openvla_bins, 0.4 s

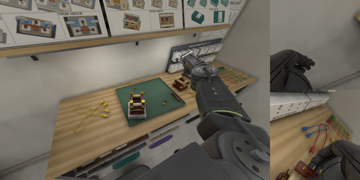R 435 -132 779, 0 72 69, 87 -34 35, 11, tips 12 28 104, 20 51 106, 5 52 105, -9 36 47, -18 35 42. L -618 246 259, 0 72 70, 64 54 -55, 81, tips 13 10 103, 18 -89 104, 3 -90 105, -11 -90 102, -24 -88 86. Base. Head -25 44. Camera 561, 0 -72 -69

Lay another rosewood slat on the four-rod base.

128 129 129 128 128 128 0 128 128 128 128 128 128 128 128 128 128 128 128 128 128 128 128 128 128 128 128 128 255 128 128 128 128 128 128 128 128 128 128 128 128 128 128 128 128 128 128 128 128
